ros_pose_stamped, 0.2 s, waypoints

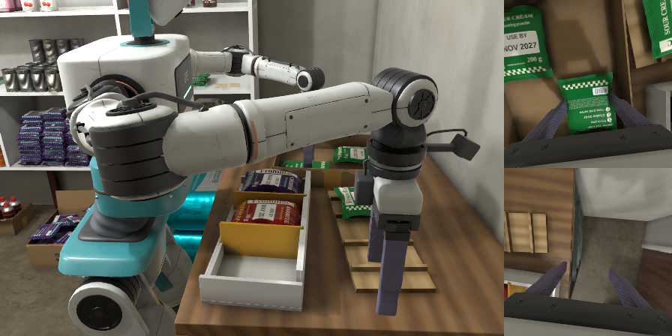R 470 -420 168, 0 0 -100, -12 -99 0, 102. L 447 290 33, 0 -1 -100, -16 -99 1, 104. Base. Camera 307 -918 560, -2 91 -40, 100 1 -3
right_pose: {position: {x: 0.4699, y: -0.4201, z: 0.1675}, orientation: {x: -0.998, y: 0.062, z: 0.000, w: 0.001}}
right_gripper: {position: 0.1022}
left_pose: {position: {x: 0.4465, y: 0.2896, z: 0.0325}, orientation: {x: 0.997, y: -0.081, z: 0.001, w: 0.003}}
left_gripper: {position: 0.1040}
base: {forward: 0.0000, left: 0.0000, turn_left: 0.000}

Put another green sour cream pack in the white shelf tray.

right_pose: {position: {x: 0.4699, y: -0.4202, z: 0.1675}, orientation: {x: -0.998, y: 0.062, z: 0.000, w: 0.001}}
left_pose: {position: {x: 0.4465, y: 0.2896, z: 0.0374}, orientation: {x: 0.997, y: -0.082, z: 0.002, w: 0.002}}
left_gripper: {position: 0.1261}
base: {forward: -0.0001, left: 0.0000, turn_left: 0.000}
